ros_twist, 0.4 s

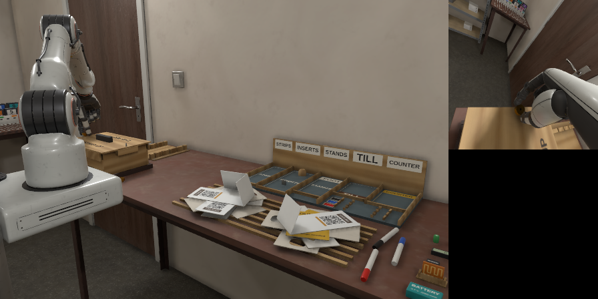R 492 671 150, 0 1 -100, 50 86 1, 0, tips 5 54 176, 38 81 178, 9 64 98, -14 59 87, -31 58 79. Base. Camera -315 -903 470, 73 63 -25, 65 -76 -2

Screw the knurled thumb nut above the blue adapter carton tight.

twist: {linear: {x: 0.000, y: 0.000, z: 0.000}, angular: {x: 0.00, y: 0.00, z: 0.00}}
gripper: {position: 0.000}
thumb: {thumb_x: 0.015, thumb_y: -0.006, thumb_z: 0.000}
index: {index_x: -0.010, index_y: 0.003, index_z: -0.002}
middle: {middle_x: 0.000, middle_y: 0.000, middle_z: 0.000}
ring: {ring_x: 0.000, ring_y: 0.000, ring_z: 0.000}
little: {little_x: 0.000, little_y: 0.000, little_z: 0.000}
cmd_vel: {linear: {x: 0.000, y: 0.000}, angular: {z: 0.000}}
